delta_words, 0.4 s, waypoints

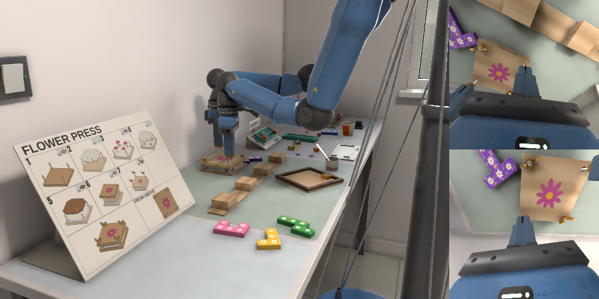R -28 361 1374, 0 100 0, -24 0 -97, 2. L 9 361 1241, 0 100 0, -24 0 -97, 2. Base. Camera 443, 0 27 96, 100 2 0

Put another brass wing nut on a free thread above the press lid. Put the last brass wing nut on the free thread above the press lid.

R left 1 down 10 away 1 close 2 L left 1 down 11 close 2 B500500500
